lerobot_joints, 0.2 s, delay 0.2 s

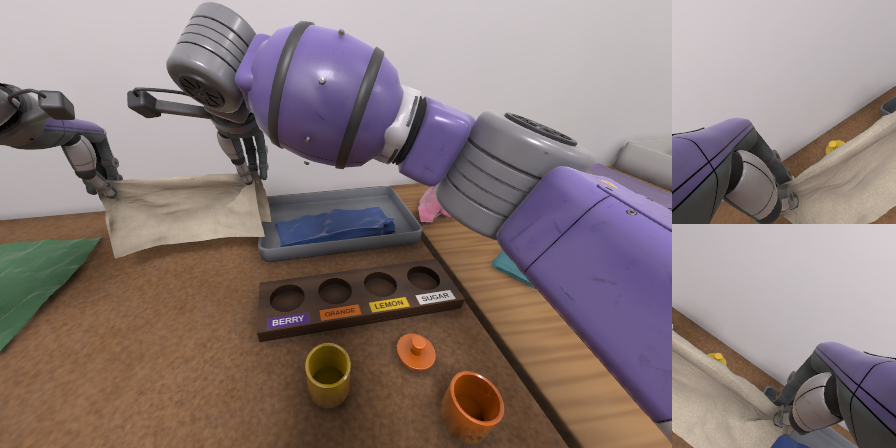R joints 129 9 -74 78 48 -88 63, 661 47 165, 13 0 -99, 99 0 13, 0, tips 14 46 124, 22 55 126, 4 56 125, -13 48 122. L joints 132 53 -79 92 66 -71 41, 662 256 166, 13 0 -99, -99 0 -13, 0, tips 16 -38 124, 21 -50 125, 4 -45 125, -13 -47 122. Torso joints 270. Base. Head -12 35. Camera 212 -18 368, 80 -16 -58, -20 -98 0
{"right_j1.pos": 128.7, "right_j2.pos": 9.0, "right_j3.pos": -73.5, "right_j4.pos": 77.7, "right_j5.pos": 47.8, "right_j6.pos": -88.2, "right_j7.pos": 63.0, "right_grip.pos": 0, "right_thumb_x.pos": 14.0, "right_thumb_y.pos": 45.7, "right_thumb_z.pos": 124.1, "right_index_x.pos": 21.8, "right_index_y.pos": 55.1, "right_index_z.pos": 126.5, "right_middle_x.pos": 4.0, "right_middle_y.pos": 56.0, "right_middle_z.pos": 125.1, "right_ring_x.pos": -12.9, "right_ring_y.pos": 48.3, "right_ring_z.pos": 121.8, "left_j1.pos": 132.3, "left_j2.pos": 53.1, "left_j3.pos": -79.3, "left_j4.pos": 91.7, "left_j5.pos": 66.0, "left_j6.pos": -71.0, "left_j7.pos": 40.7, "left_grip.pos": 0, "left_thumb_x.pos": 16.3, "left_thumb_y.pos": -38.0, "left_thumb_z.pos": 123.6, "left_index_x.pos": 21.0, "left_index_y.pos": -50.1, "left_index_z.pos": 125.3, "left_middle_x.pos": 3.8, "left_middle_y.pos": -45.2, "left_middle_z.pos": 124.5, "left_ring_x.pos": -12.9, "left_ring_y.pos": -47.1, "left_ring_z.pos": 122.0, "t1.pos": 270.0, "forward.pos": 0.0, "left.pos": 0.0, "turn_left.pos": 0.0, "pan.pos": -11.6, "tilt.pos": 35.4}

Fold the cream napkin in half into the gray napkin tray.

{"right_j1.pos": 128.6, "right_j2.pos": 9.9, "right_j3.pos": -73.2, "right_j4.pos": 78.0, "right_j5.pos": 47.9, "right_j6.pos": -88.1, "right_j7.pos": 62.3, "right_grip.pos": 0, "right_thumb_x.pos": 20.4, "right_thumb_y.pos": 82.4, "right_thumb_z.pos": 102.9, "right_index_x.pos": 19.3, "right_index_y.pos": 29.4, "right_index_z.pos": 114.0, "right_middle_x.pos": 5.0, "right_middle_y.pos": 45.3, "right_middle_z.pos": 120.1, "right_ring_x.pos": -12.9, "right_ring_y.pos": 48.3, "right_ring_z.pos": 121.8, "left_j1.pos": 132.2, "left_j2.pos": 52.6, "left_j3.pos": -79.2, "left_j4.pos": 92.1, "left_j5.pos": 65.3, "left_j6.pos": -70.8, "left_j7.pos": 41.7, "left_grip.pos": 0, "left_thumb_x.pos": 20.2, "left_thumb_y.pos": -73.5, "left_thumb_z.pos": 104.3, "left_index_x.pos": 18.9, "left_index_y.pos": -28.8, "left_index_z.pos": 114.2, "left_middle_x.pos": 4.9, "left_middle_y.pos": -35.9, "left_middle_z.pos": 118.2, "left_ring_x.pos": -12.9, "left_ring_y.pos": -47.0, "left_ring_z.pos": 122.0, "t1.pos": 270.0, "forward.pos": 0.0, "left.pos": 0.0, "turn_left.pos": 0.0, "pan.pos": -11.5, "tilt.pos": 35.5}
